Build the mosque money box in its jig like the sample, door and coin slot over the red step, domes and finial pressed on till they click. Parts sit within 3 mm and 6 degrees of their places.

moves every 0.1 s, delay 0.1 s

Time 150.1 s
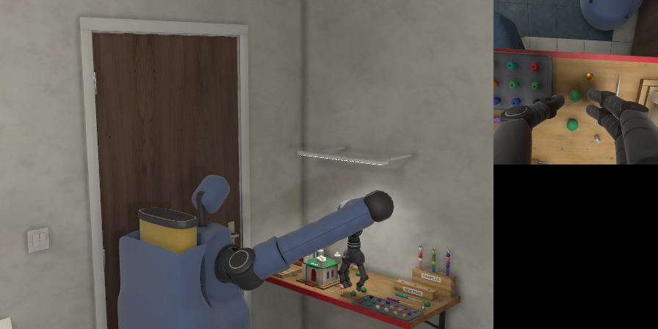C508 R619740931500600500432500573035t500471677i515528679m485528678e622623827

R500511500t500503499i500497499e502505504
R500513500t500507498i500494498m500495499
R500512500t500501500i500499500m500499500
R500510500
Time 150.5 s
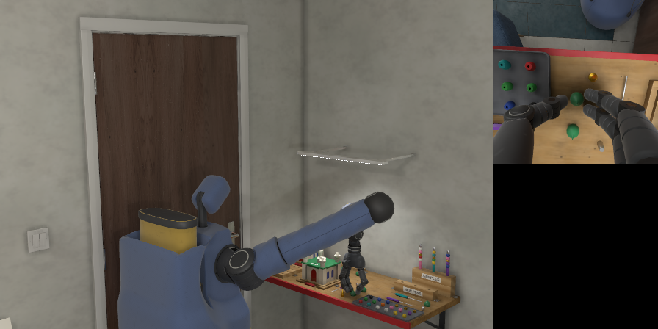C508 R619745931500600500432500573024t500477676i515522677m485524678e622625828

R499506500t500497501
hold
R499502500t500498501i500502501
Rt500498501m500502501
hold
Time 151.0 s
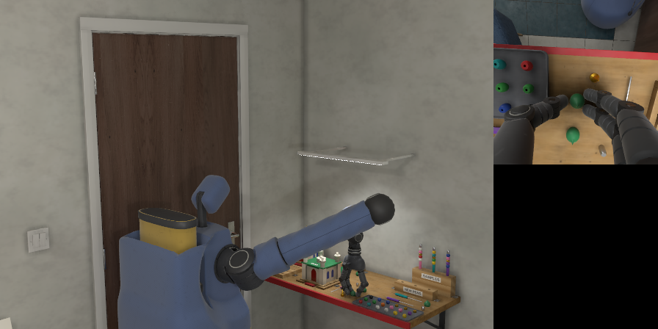C508 R620747931500600500432500573025t500476676i515523678m485523678e623626828

Rt500502501i500497501m500497501
R499501500t500504500i500496500m500496500
R499500500i500495500m500495500
Rt500505500i500494500m500495500
Rt500505500i500495500m500495500
Rt500499500i500495500m500495500
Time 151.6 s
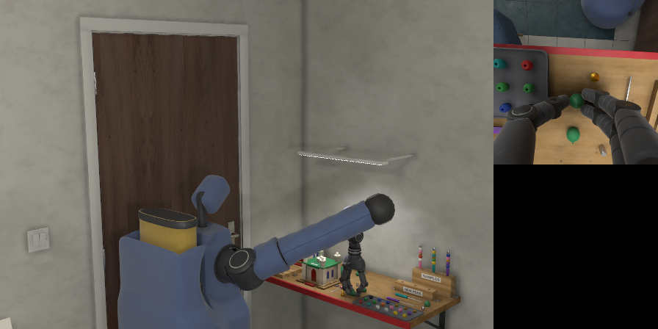C508 R620747932500600500432500574019t500478677i515519678m485519678e623626828

Rt500505498i500496498m500497498
Rt500514494i500490496m500490496
Rt500524490i500485493m500485493
R498497500t500524489i500485493m500484493
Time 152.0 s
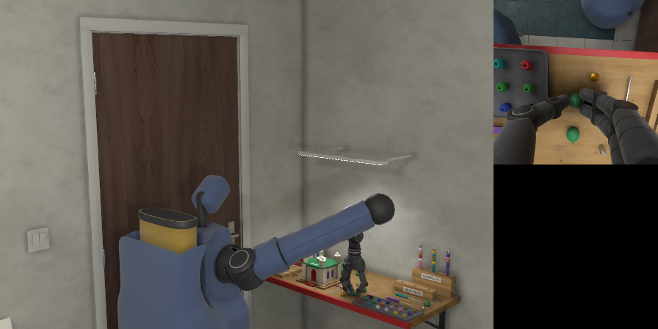C508 R620747932500600500432500574015t500479676i515515678m485517678e623626828

R498494500i500485494m500483493
R498490500m500482493
R498487500t500522490
R499488500
